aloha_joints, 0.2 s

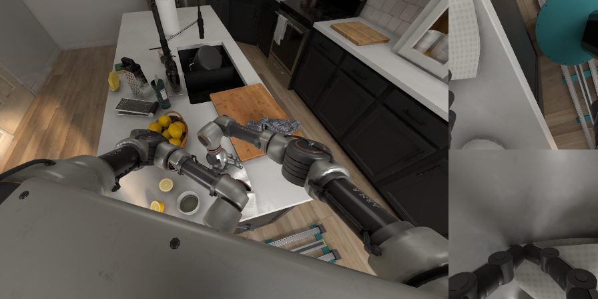R joints 61 -16 -94 44 -114 86 -56, 458 122 19, -8 -20 -98, 53 -84 13, 0, tips 0 -7 144, 23 91 138, 0 6 147, -23 91 138. L joints 50 17 -98 127 -137 100 -68, 216 50 71, 9 2 -100, -99 -5 -9, 126, tips 0 76 145, 23 -74 146, 0 -74 147, -23 -75 147. Torso joints 919. Base. Head 15 56. Camera 118 18 723, 54 14 -83, 26 -97 0
[0.874, 0.302, -1.717, 2.222, -2.391, 1.751, -1.188, 1.00, 0.000, 0.076, 0.145, 0.023, -0.074, 0.146, 0.000, -0.074, 0.147, -0.023, -0.075, 0.147, 1.068, -0.278, -1.642, 0.776, -1.986, 1.506, -0.986, 0.00, 0.000, -0.007, 0.144, 0.023, 0.091, 0.138, 0.000, 0.006, 0.147, -0.023, 0.091, 0.138, 0.919, 0.000, 0.000, 0.000, 0.260, 0.979]

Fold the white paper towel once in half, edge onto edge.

[0.909, 0.196, -1.767, 2.120, -2.408, 1.738, -0.990, 1.00, 0.000, 0.076, 0.145, 0.023, -0.074, 0.146, 0.000, -0.074, 0.147, -0.023, -0.075, 0.147, 1.066, -0.279, -1.643, 0.772, -1.987, 1.504, -0.987, 0.00, 0.000, -0.005, 0.143, 0.023, 0.091, 0.137, 0.000, 0.000, 0.145, -0.023, 0.091, 0.138, 0.919, 0.000, 0.000, 0.000, 0.261, 0.978]
